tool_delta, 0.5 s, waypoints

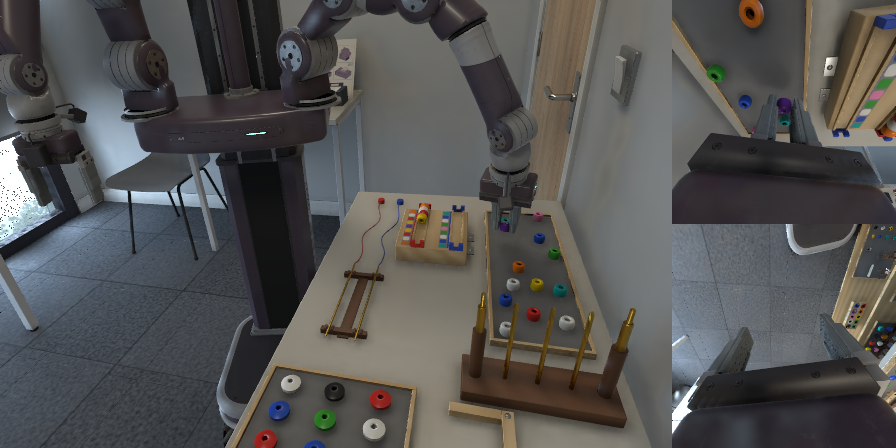R -534 316 739, 0 100 0, 100 0 -3, 94. L 316 459 771, 14 96 23, -85 0 53, 21. Base. Camera 519, -4 49 87, 100 8 0

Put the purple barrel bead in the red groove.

R500500500500500500500 L508568467499546487497 B500500500
